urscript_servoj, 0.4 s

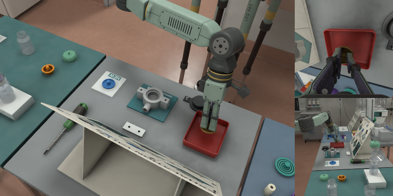R joints 14 97 -85 111 -98 81 -11, 635 363 71, 26 23 -94, -90 -29 -32, 11. Torso joints 618. Camera 1087 562 734, -44 -46 -77, -74 68 2
servoj([0.2490, 1.6996, -1.4879, 1.9346, -1.7140, 1.4053, -0.1874])
rq_move(231)
set_torso([0.618])

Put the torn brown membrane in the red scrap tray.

servoj([0.2510, 1.6753, -1.5251, 1.9439, -1.7515, 1.3811, -0.1775])
rq_move(240)
